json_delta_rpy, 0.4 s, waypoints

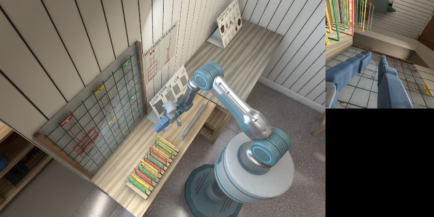R 565 117 322, 23 97 -7, 2 7 100, 24. Base. Camera 254 536 1467, 27 -42 -87, -82 -57 2

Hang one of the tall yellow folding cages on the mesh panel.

{"arm": {"position": {"x": -35.4, "y": -66.4, "z": -91.9}, "rotation": {"roll": -1.0, "pitch": 1.4, "yaw": 23.3}}}
